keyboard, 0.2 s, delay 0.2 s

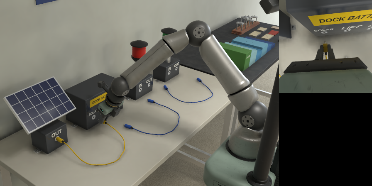R -137 840 1290, -36 89 28, 61 0 79, 13. Camera 900, 1 48 88, 100 -3 0

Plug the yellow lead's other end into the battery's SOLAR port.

> a1 x13
